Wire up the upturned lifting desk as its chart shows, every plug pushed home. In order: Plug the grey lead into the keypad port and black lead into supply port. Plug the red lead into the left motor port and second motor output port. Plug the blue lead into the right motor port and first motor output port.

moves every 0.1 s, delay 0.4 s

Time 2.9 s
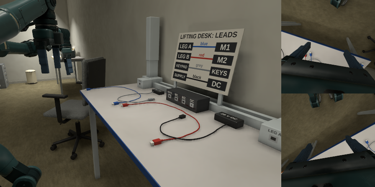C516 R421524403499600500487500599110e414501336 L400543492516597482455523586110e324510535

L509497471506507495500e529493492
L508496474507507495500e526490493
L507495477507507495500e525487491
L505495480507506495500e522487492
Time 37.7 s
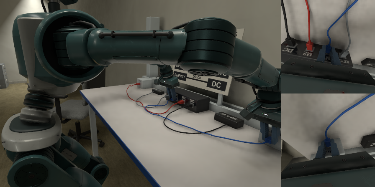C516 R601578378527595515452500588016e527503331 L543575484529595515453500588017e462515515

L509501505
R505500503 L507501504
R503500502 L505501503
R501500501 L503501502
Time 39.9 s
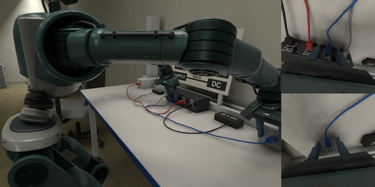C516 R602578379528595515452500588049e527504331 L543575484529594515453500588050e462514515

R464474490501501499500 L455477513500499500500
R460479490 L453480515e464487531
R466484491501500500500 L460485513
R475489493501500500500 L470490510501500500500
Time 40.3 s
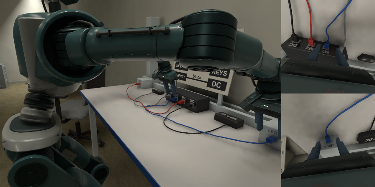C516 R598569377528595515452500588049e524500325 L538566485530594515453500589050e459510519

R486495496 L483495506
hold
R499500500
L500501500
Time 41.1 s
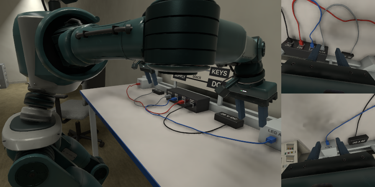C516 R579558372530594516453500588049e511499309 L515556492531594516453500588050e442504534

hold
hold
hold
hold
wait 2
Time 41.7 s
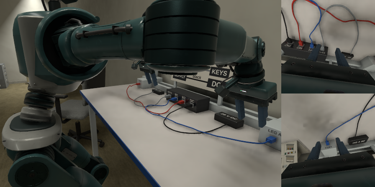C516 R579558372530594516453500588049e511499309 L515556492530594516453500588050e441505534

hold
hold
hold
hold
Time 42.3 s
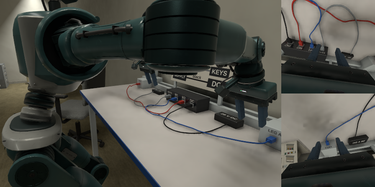C516 R579558372530594516453500588049e511499309 L515556492530594516453500588050e441505534

done
